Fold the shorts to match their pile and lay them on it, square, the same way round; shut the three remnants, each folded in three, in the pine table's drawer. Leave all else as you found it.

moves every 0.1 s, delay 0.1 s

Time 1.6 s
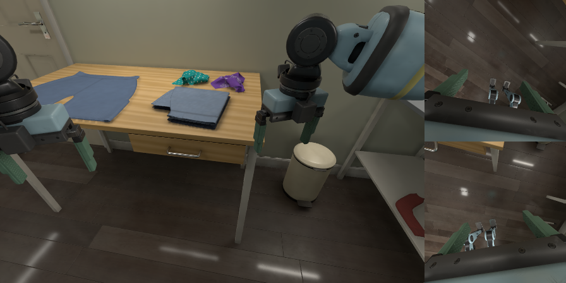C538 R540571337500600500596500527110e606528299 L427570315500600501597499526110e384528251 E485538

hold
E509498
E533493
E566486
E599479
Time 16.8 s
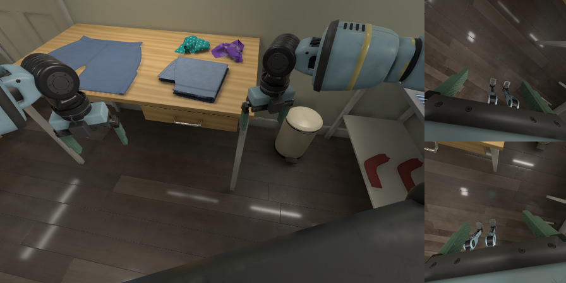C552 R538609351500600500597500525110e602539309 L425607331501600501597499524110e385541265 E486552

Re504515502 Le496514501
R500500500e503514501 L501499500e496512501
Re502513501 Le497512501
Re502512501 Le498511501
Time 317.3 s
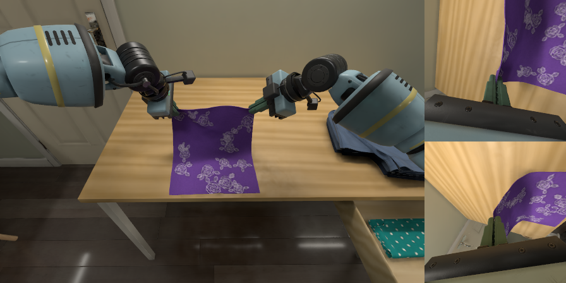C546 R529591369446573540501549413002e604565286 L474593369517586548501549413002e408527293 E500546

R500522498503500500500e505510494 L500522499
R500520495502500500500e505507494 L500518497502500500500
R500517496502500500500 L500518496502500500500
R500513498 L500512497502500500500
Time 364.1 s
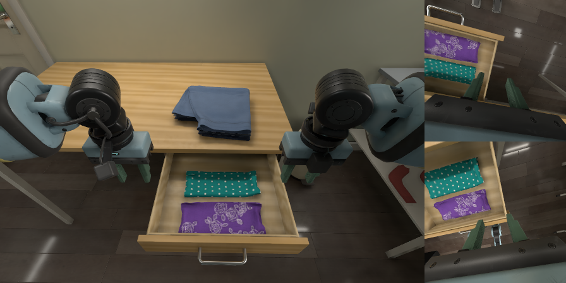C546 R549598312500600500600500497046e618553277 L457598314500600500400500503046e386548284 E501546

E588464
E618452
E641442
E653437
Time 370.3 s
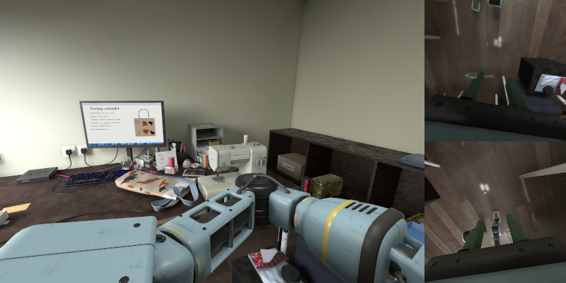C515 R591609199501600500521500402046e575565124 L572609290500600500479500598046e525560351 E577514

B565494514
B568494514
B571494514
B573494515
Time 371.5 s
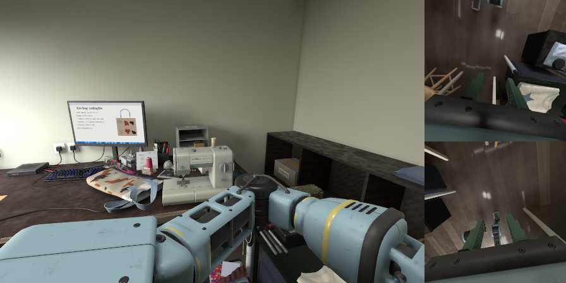C515 R591610199500600500521500402046e570565123 L571609290500600500479500598046e522560351 E577514

B564495513
B562495513
B558495512
B553495511
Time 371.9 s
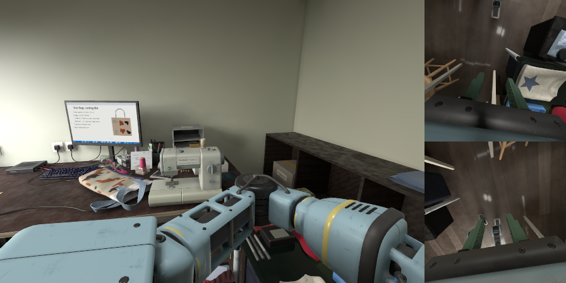C515 R591610199500600500521500402046e574565124 L571610290500600500479500598046e524560351 E577514

B549495510
B544496510
B539497509
B534497507
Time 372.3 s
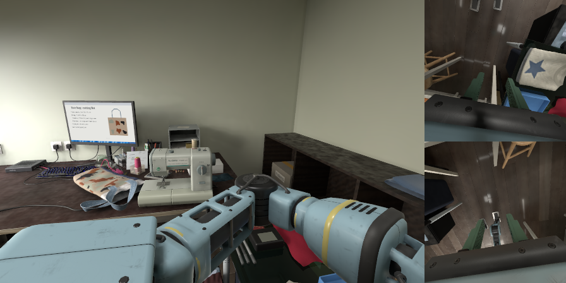C515 R591610199500600500521500402046e572565124 L571610290500600500479500598046e523560351 E577514

B528497505
B522498504
B516499504
B510499503
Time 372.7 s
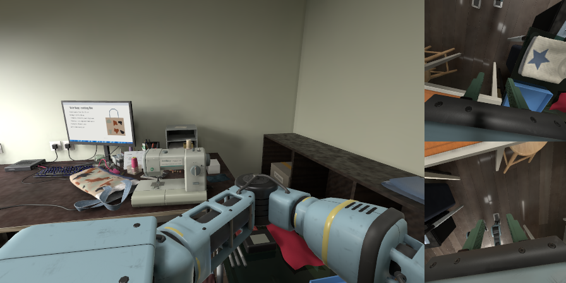C515 R591610199500600500521500402046e573565124 L571610290500600500479500598046e524560351 E577514

hold
hold
hold
hold
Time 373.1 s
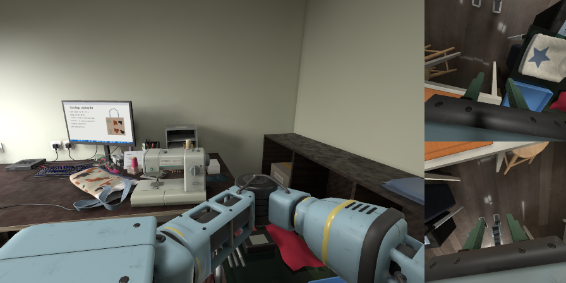C515 R591609199501600500521500402046e575565125 L572609290500600500479500598046e525560351 E577514

hold
hold
hold
hold
E493502
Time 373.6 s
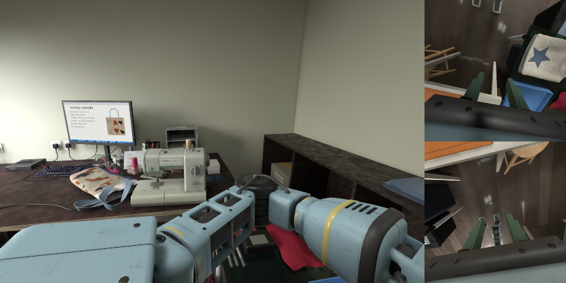C515 R591609199500600500521500402046e574565124 L571609290500600500479500598046e525560351 E577514

E474506
E445512
E412519
E382526
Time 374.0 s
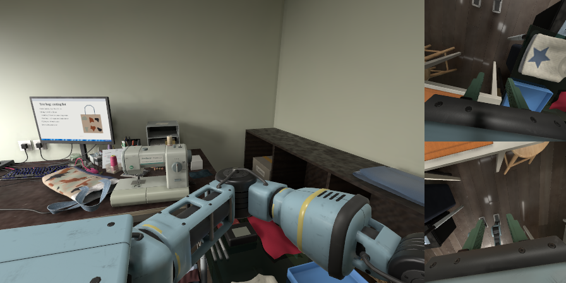C517 R595609217500600500539500408046e592564140 L559609302500600500461500592046e502559354 E567517

E360531
E347534
E344535
E353533
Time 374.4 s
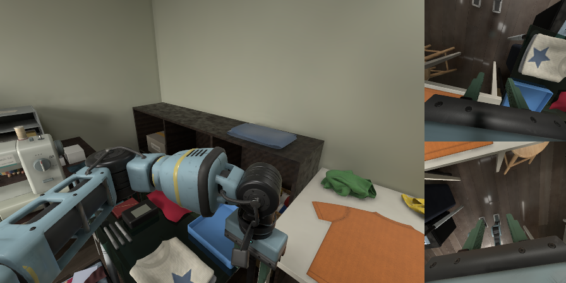C525 R584605274500600500585500448046e626561210 L505605322500600500415500552046e428556331 E531525

E371529
E398523
E431515
hold
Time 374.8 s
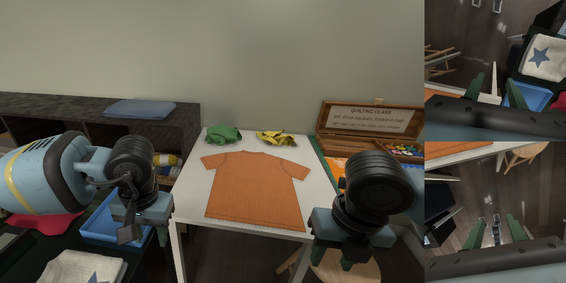C531 R555603306500600500600500490046e621558267 L463603315500600500400500509046e390554289 E505530

hold
hold
hold
hold
hold
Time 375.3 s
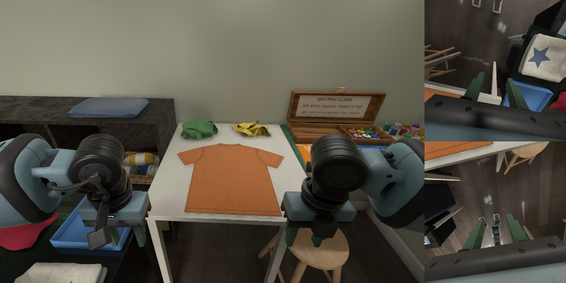C532 R548603311500600500600500499046e617558278 L456603311500600500400500501046e385554280 E500531

hold
B502500500
B509499502
B519497504
B529496506
B539495507
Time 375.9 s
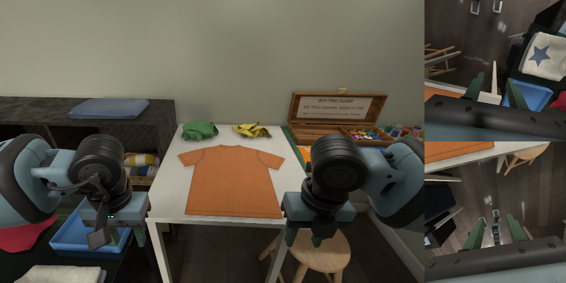C532 R548603311500600501600500499046e618558279 L456603312500600500400500501046e385554281 E500531

B547494509
B554494511
B560493512
B564492512
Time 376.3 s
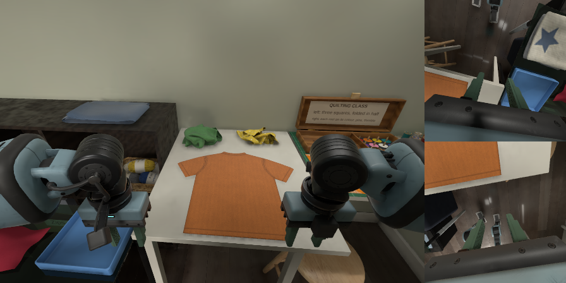C532 R548603311500600501600500499046e617558278 L456603312500600500400500501046e385554280 E500531

B567492513
B569492514
B568492513
B567492513
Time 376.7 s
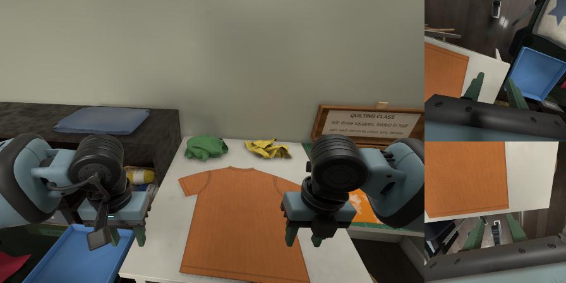C532 R548603311500600500600500499046e617558282 L456603311500600500400500501046e385554283 E500531

B563492512
B558493512
B552494510
B545494509
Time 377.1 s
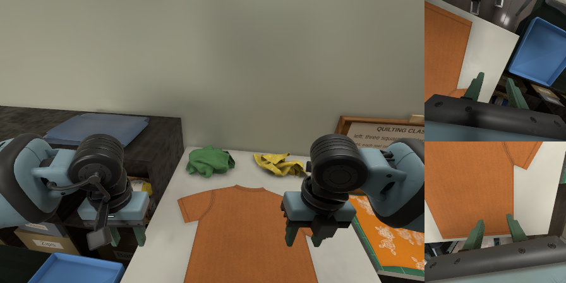C532 R548603310500600500600500499046e617558277 L455603311500600500400500501046e385554279 E500531

B537495507
B528496506
B519498504
B509499502
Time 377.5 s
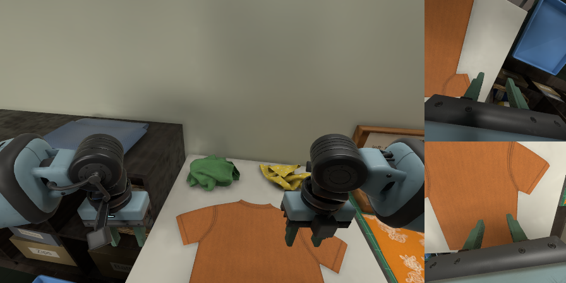C532 R548603310500600500600500499046e617558278 L455603311500600500400500501046e385553280 E500532

hold
hold
hold
hold
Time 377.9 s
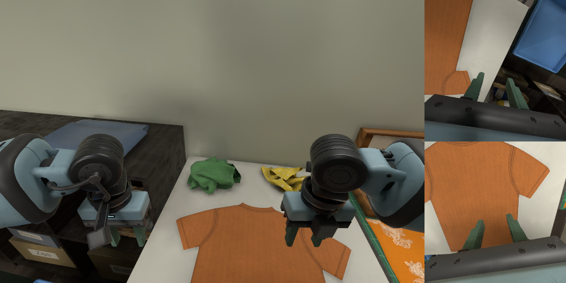C532 R548603311500600500600500499046e617558278 L456603312500600500400500501046e385554280 E500531

hold
hold
hold
R504503509502494496497
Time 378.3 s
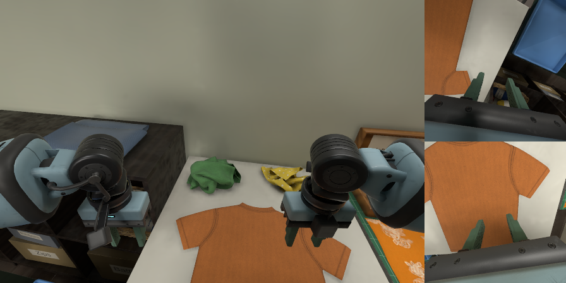C532 R548603311500600500600500499046e617558278 L456603311500600500400500501046e385554280 E500531

R507505519504488492496
R508506523505486491500
R508506523505486491500
R509506522505485491500
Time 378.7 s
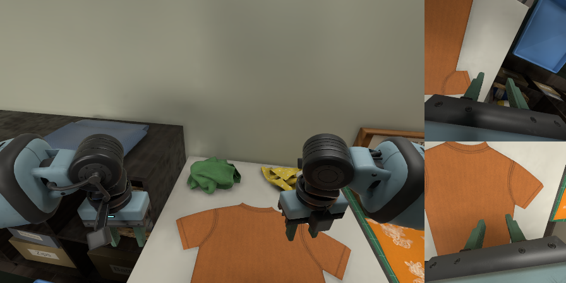C532 R551605318510599507598489515042e614558280 L456603311500600500400500501046e385554280 E500531

R509505522505485491496
R509506523505486491500
R508506523505486491500
R508506523505485491500
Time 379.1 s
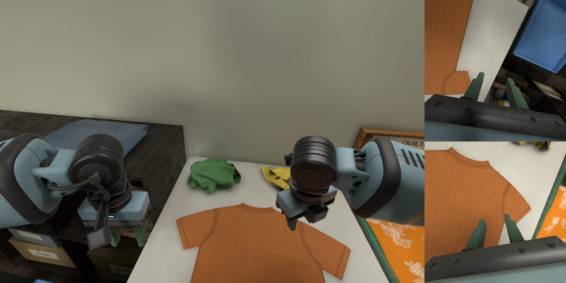C532 R555608328521596517590475534038e611557283 L456603311500600500400500501046e385554280 E500531

R508505523506485491497
R507505523506486491500e496495503
R507505523505486491500
R507505523505486491500
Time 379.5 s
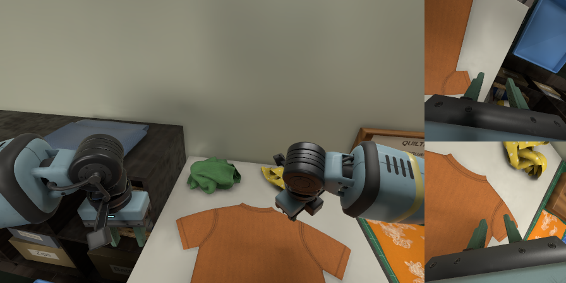C532 R557610337527592528579462549035e610556284 L456603312500600500400500501046e385554280 E500531

R507506523505485491497
R508505523505485491500
R507505523505486491500
R507505523505486491500
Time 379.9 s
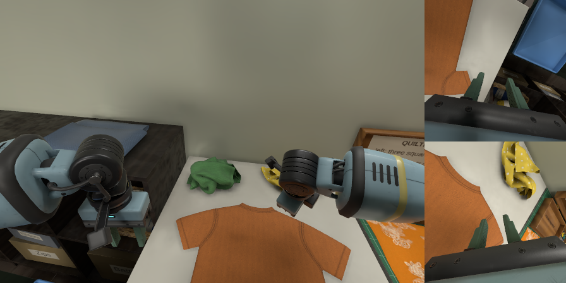C532 R561612347532586541561449561032e609556284 L456603312500600500400500501046e385554280 E500531

R506505523505486491497
R507505523505485491500
R506505523505485491500
R506505523505486492500e502499499
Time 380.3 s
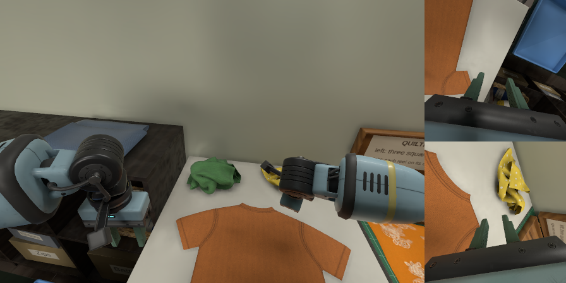C532 R563614357533578554539437567029e608557285 L456603312500600500400500501046e385554280 E500531

R505505522505486492497e499499501
R506504523505486491500e500500500
R506505523505485491500e501502499
R506506522505485491500e501503499
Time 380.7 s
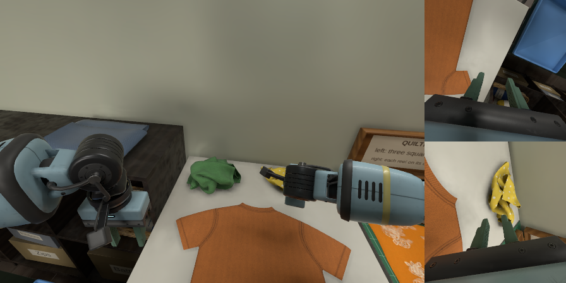C532 R566617368529568567512428568026e608557285 L456603312500600500400500501046e385554280 E500531

R505504521505487492500
R502502513503492495500
R501501504501497498497
hold
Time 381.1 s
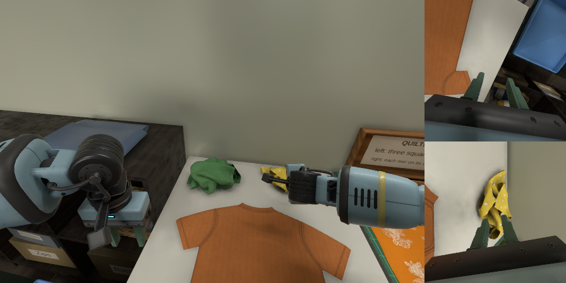C532 R568618375524562575495424565026e608558285 L456603312500600500400500501046e385554280 E500531

hold
hold
hold
R500505505502500499500
R500510510504500497500
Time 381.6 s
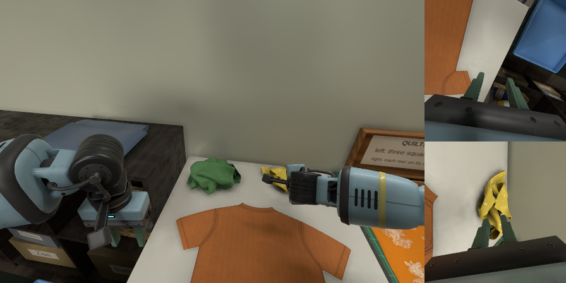C532 R568618375524562575495424565023e608558285 L456603312500600500400500501046e385554280 E500531

R500513512504500496500
R501512512503501496500
R500512511503501496500
R500511511504501496500
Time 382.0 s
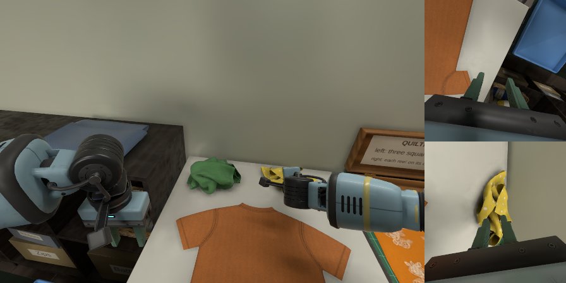C532 R568623380527557578491421561023e604562287 L456603312500600500400500501046e385554280 E500531

R502507511
R503503511
R504499511
R504500510
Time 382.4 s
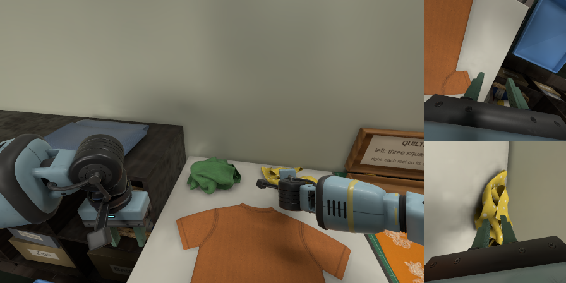C532 R569626385530553579489419558023e599565289 L456603312500600500400500501046e385554280 E500531

R503500510
R503500509
R502500505
hold
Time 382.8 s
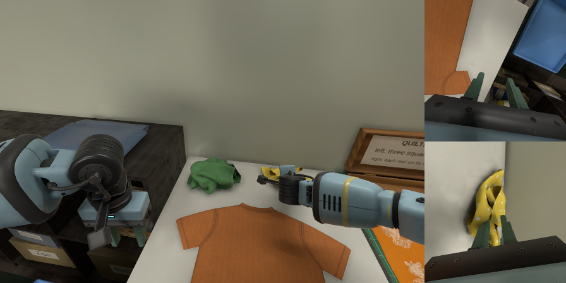C532 R570626389530553579489419558023e597566289 L456603312500600500400500501046e385554280 E500531

R500500500
hold
R500501500
R499503500
R497505501
R498505504
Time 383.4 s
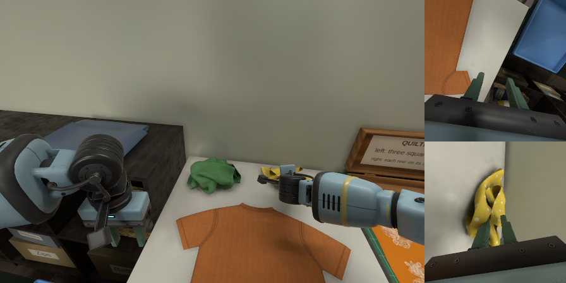C532 R570627389530553579489419558023e596567290 L456603312500600500400500501046e385554280 E500531

R501505507
R502503505
hold
hold
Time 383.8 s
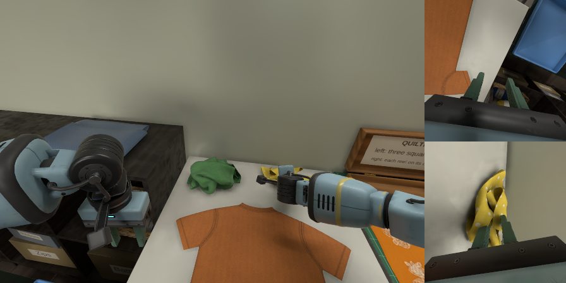C532 R570629391530553579489419558023e595568290 L456603312500600500400500501046e385554280 E500531

hold
hold
R500500501500500500495
hold
hold
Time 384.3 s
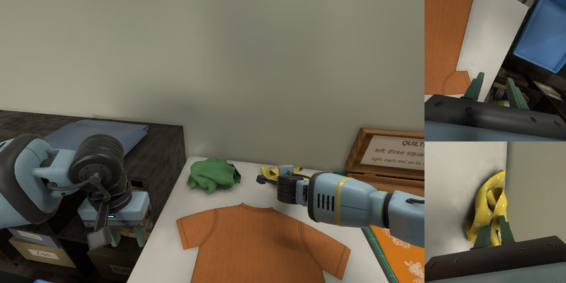C532 R570629391530553579489419558018e594568290 L456603312500600500400500501046e385554280 E500531

hold
R500500501500500500493
hold
hold
hold
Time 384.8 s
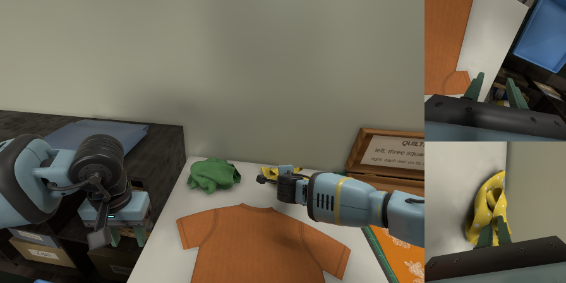C532 R570629392530553579489419558011e594568290 L456603312500600500400500501046e385554280 E500531

R500500500500500500496
R500500501
hold
hold
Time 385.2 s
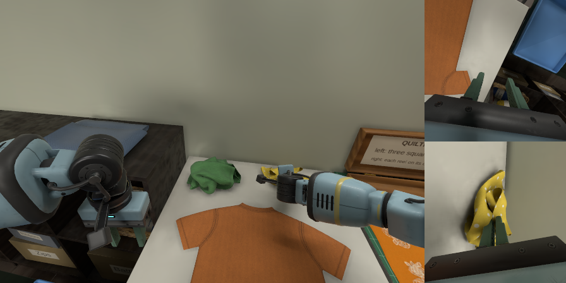C532 R570629392530553579489419558005e594568290 L456603312500600500400500501046e385554280 E500531

hold
R500500500500500500495
hold
hold
hold
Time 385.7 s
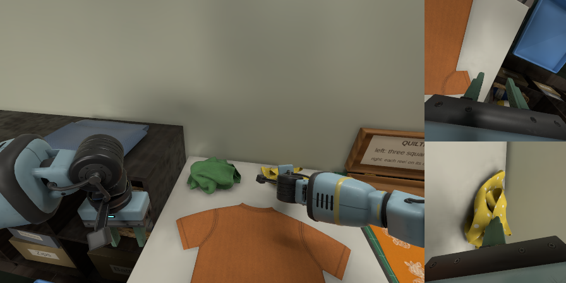C532 R570629392530553579489419558000e594568290 L456603312500600500400500501046e385554280 E500531

R497492489500500500512e509490498
R494484479500500500524
R493479474
R492481473499500500509
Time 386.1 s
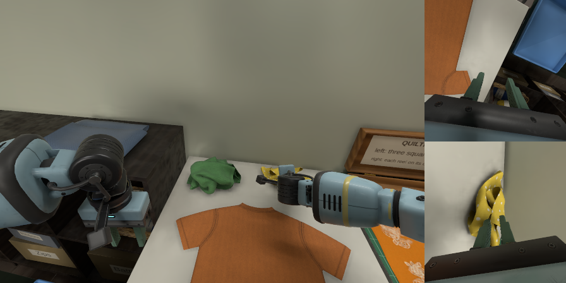C532 R568623385530553579489419558024e600563289 L456603312500600500400500501046e385554280 E500531

R492480468497498503500
R492479463494497505503e527481487
R493479460492497506500e526480486
R492479459492497507504e524482485
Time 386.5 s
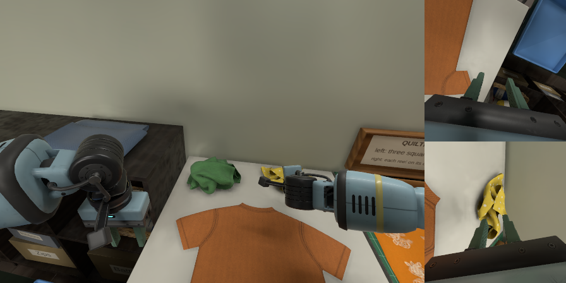C532 R565615369524560576491423563031e610556284 L455603312500600500400500501046e385554280 E500531

R492479459492497507500e524484483
R492479459491497507503e522485483
R492479460491497507500e517486485
R491478459492497507504e517486484
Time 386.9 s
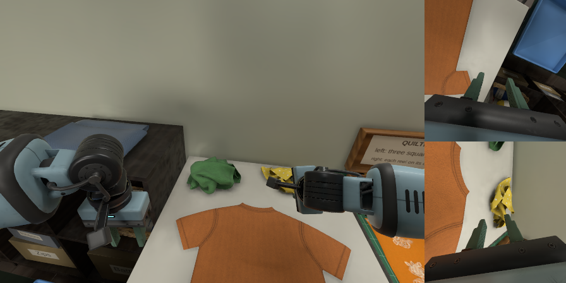C532 R561605352514571569496431572038e619550276 L456603311500600500400500501046e385554280 E500531

R491478459492497507500
R492479458491497506503
R491478458491497506500
R492480462492497506500
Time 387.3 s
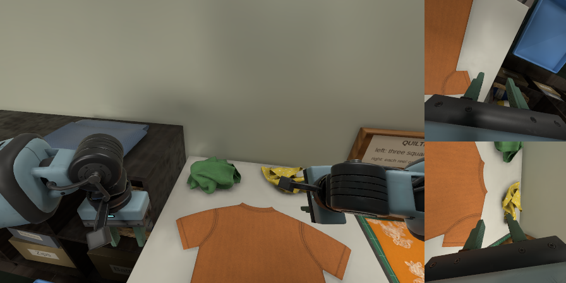C532 R558597336505578562498438578045e625546271 L456603311500600500400500501046e385554280 E500531

R495487476495498504500
R498496492498500502500
R499500500
hold
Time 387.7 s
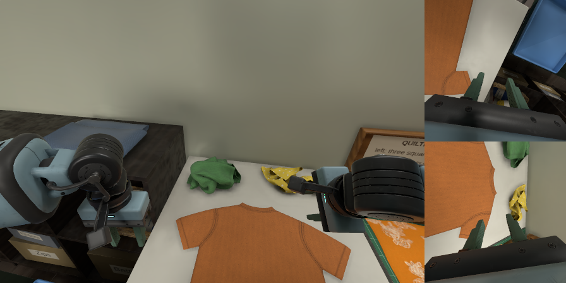C532 R556593328500582557500443582045e628543267 L456603311500600500400500501046e385554280 E500531

B499500500
B495499497
B486498492
B475498486
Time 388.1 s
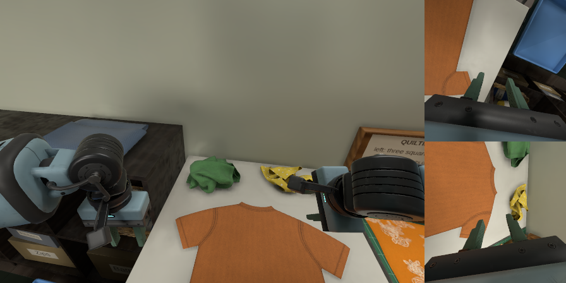C532 R556593328500582557500443582045e628543266 L456603311500600499400500501046e385553279 E500532

B465497481
B456496475
B449495471
B442494467
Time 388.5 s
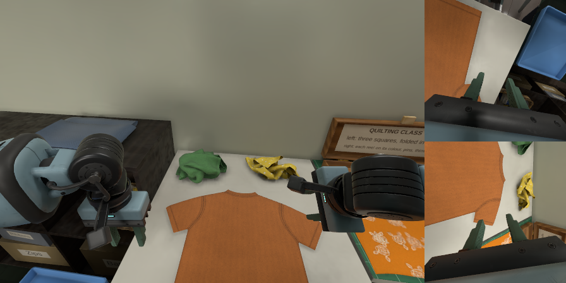C532 R556593328500582557500443582045e628543267 L456603311500600500400500501046e385553279 E500531

B437494465
B433495463
B432495462
B431494461
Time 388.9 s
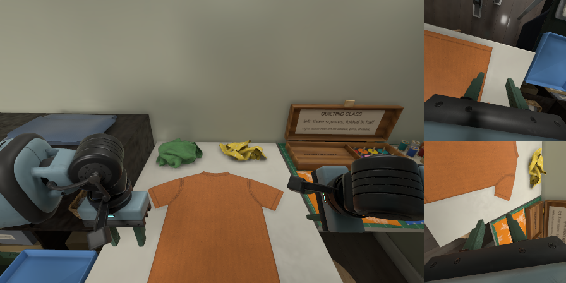C532 R556593328500582557500443582045e626543273 L455603311500600500400500501046e383554282 E500531

R500500500 B433494462
B435494463
B440495466
B446496469
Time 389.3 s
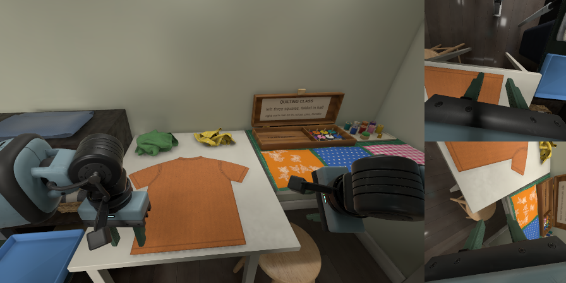C532 R556593328500582558500442582045e628543267 L455603312500600500400500501046e385554280 E500531

B453496473
B461496478
B470497484
B480498489
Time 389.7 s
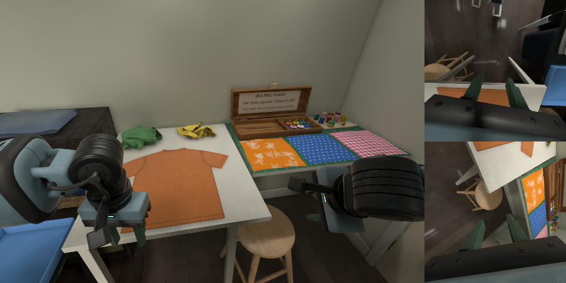C532 R556593328500582558500442582045e627543270 L455603312500600500400500501046e384554281 E500531

B491499494
B498499496
B500498494
B498497488
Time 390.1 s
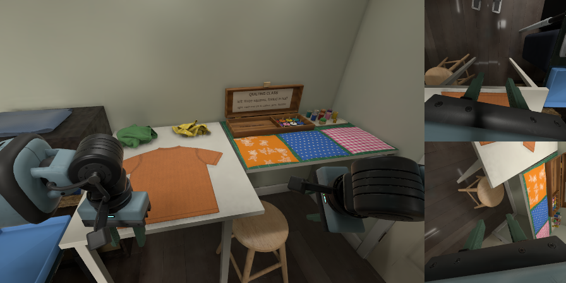C532 R557593328500582557500443582045e628543267 L456603311500600500400500501046e385553279 E500531

B496496481
B494495475
B493494469
B492493463
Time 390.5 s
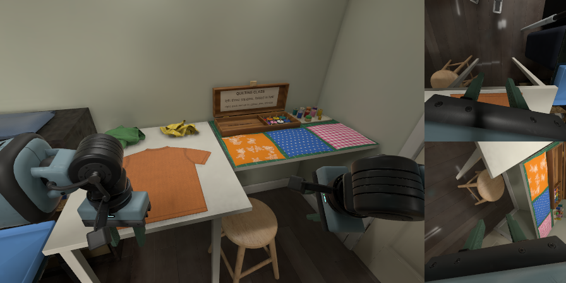C532 R557593328500582557500443582045e627543269 L456603311500600500400500501046e384554279 E500531

B491492458
B490491453
B489491448
B488490442
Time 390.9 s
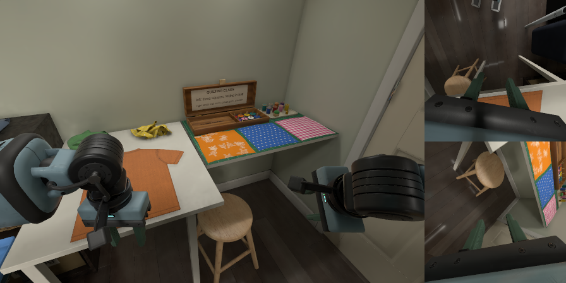C532 R557593328500582557500443582045e626543270 L456603311500600500400500501046e383554278 E500531

B487489438
B486488434
B485487430
B485486427
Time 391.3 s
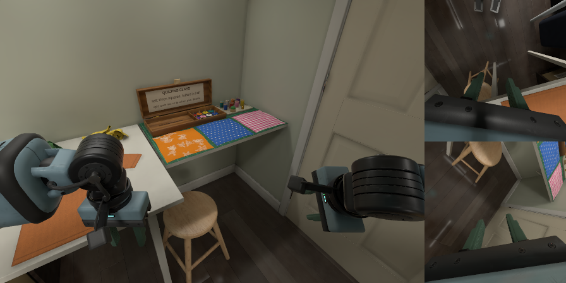C532 R556593328500582557500443582045e625543271 L456603311500600500400500501046e382554277 E500531

B484486424
B483486420
B483485418
B482485416
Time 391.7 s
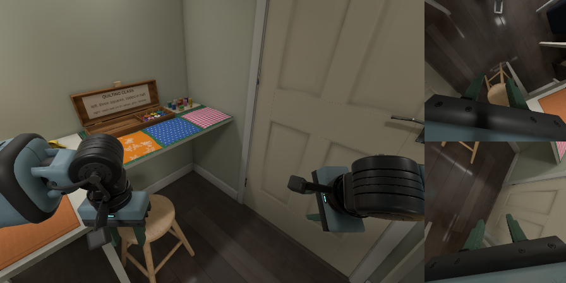C532 R557593328500582557500443582045e625543272 L456603311500600500400500501046e382554277 E500531

B482485416
B482485414
B482484414
B481484413
